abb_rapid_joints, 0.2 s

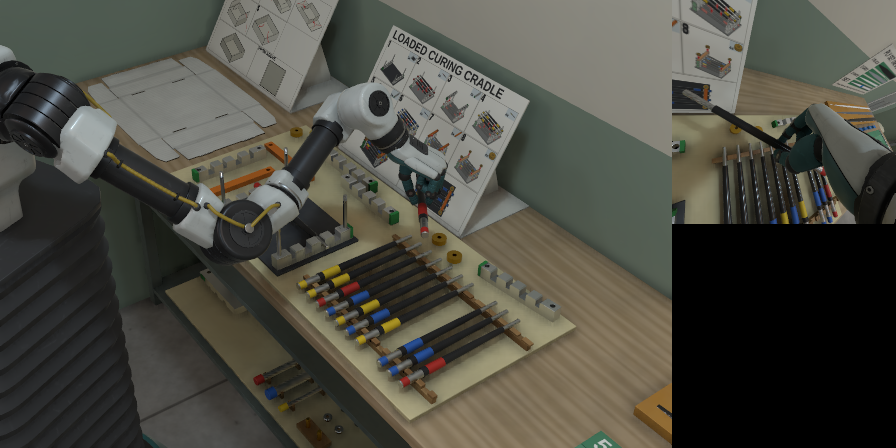R joints 26 43 86 10 -91 54, 482 -582 167, 0 0 -100, 46 -89 0, 3, tips 15 34 124, 16 59 126, 7 45 63, -11 42 56, -22 42 51. Torso joints 348. Base. Camera -809 -1145 1138, 70 40 -59, 50 -87 0
MoveAbsJ [25.7,42.8,86.4,10.3,-90.5,53.9], vmax, fine, tool0;
g_MoveTo 2.8;
Set_thumb [15.0,34.1,123.9];
Set_index [15.8,58.7,125.7];
Set_middle [6.8,45.1,62.6];
Set_ring [-10.5,42.3,56.1];
Set_little [-22.0,41.7,51.1];
Set_torso [347.8];
Set_base [0.0,0.0,0.0];

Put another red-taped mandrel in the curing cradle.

MoveAbsJ [25.7,37.9,92.2,9.1,-91.6,47.0], vmax, fine, tool0;
g_MoveTo 0.0;
Set_thumb [16.0,44.4,120.7];
Set_index [17.8,46.3,121.5];
Set_middle [6.8,45.1,62.5];
Set_ring [-10.7,42.5,55.8];
Set_little [-21.6,41.7,51.0];
Set_base [0.0,0.1,0.0];
